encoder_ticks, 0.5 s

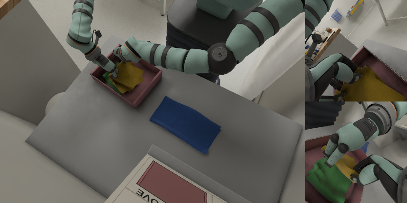R joints 35 52 -41 90 114 -76 -41, 444 -216 869, 0 1 -100, 6 100 1, 0, tips 14 35 102, 19 47 104, 3 48 104. L joints 72 1 -82 65 92 -48 -4, 369 -214 869, 0 0 -100, 3 100 0, 0, tips 13 -35 103, 17 -47 105, 3 -47 104. Torso joints 315. Base. Camera 674 181 1598, -28 -23 -93, -57 82 -3
2451,2642,1580,3067,3347,1184,1583,0,14,35,102,19,47,104,3,48,104,2873,2054,1118,2791,3092,1502,2000,0,13,-35,103,17,-47,105,3,-47,104,315,0,0,2048

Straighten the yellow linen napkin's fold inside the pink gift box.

2429,2641,1591,3026,3359,1183,1524,0,15,47,97,17,38,100,4,45,103,2887,1986,1079,2679,3147,1551,1929,0,15,-48,98,16,-36,101,4,-43,102,316,0,0,2048
